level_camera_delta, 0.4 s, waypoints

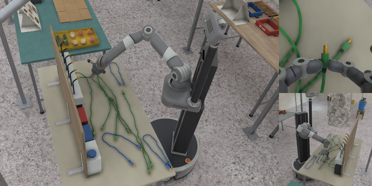R -224 1589 1661, -29 86 41, 49 -24 84, 7, tips 0 -17 158, 30 94 176, 0 13 161, -30 95 176. Base. Camera 2454, 7 73 68, 100 -9 0

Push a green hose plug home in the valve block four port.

R496500473507468501493t500520487i500500500m500469477r500499500
